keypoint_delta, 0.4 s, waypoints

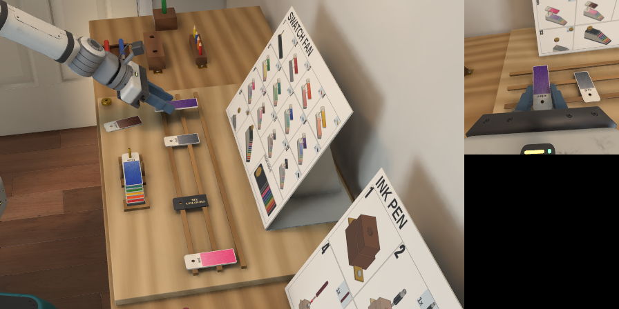R -150 945 1411, 76 63 13, 16 1 -99, 35. Camera 1003, 0 61 79, 100 0 0

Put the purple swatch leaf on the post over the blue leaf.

R486473491516502435485502454
